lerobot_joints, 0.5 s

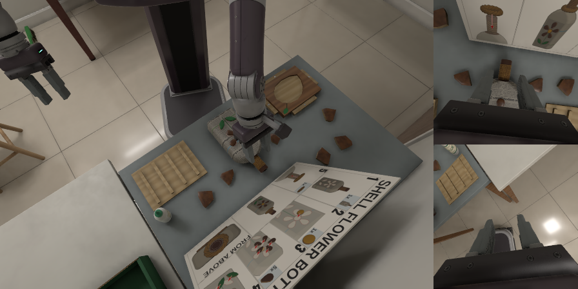R joints 46 2 59 102 79 24 61, 347 -354 177, 42 15 -89, 0 -99 -16, 44. L joints -10 37 73 26 153 -28 57, 577 148 85, 35 16 -92, 42 -91 0, 46. Torso joints 759. Base. Camera 780 1 675, -39 6 -92, 20 98 -2
{"right_j1.pos": 45.9, "right_j2.pos": 2.3, "right_j3.pos": 59.2, "right_j4.pos": 101.5, "right_j5.pos": 78.7, "right_j6.pos": 24.5, "right_j7.pos": 61.2, "right_grip.pos": 47, "left_j1.pos": -9.7, "left_j2.pos": 36.6, "left_j3.pos": 73.5, "left_j4.pos": 25.9, "left_j5.pos": 152.8, "left_j6.pos": -27.7, "left_j7.pos": 56.8, "left_grip.pos": 49, "t1.pos": 759.4, "forward.pos": 0.0, "left.pos": 0.0, "turn_left.pos": 0.0}

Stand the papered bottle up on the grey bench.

{"right_j1.pos": 45.9, "right_j2.pos": 2.3, "right_j3.pos": 59.2, "right_j4.pos": 101.5, "right_j5.pos": 78.7, "right_j6.pos": 24.5, "right_j7.pos": 61.2, "right_grip.pos": 47, "left_j1.pos": -8.5, "left_j2.pos": 47.2, "left_j3.pos": 67.0, "left_j4.pos": 22.1, "left_j5.pos": 152.9, "left_j6.pos": -27.3, "left_j7.pos": 56.1, "left_grip.pos": 49, "t1.pos": 759.4, "forward.pos": 0.1, "left.pos": -0.1, "turn_left.pos": 0.0}
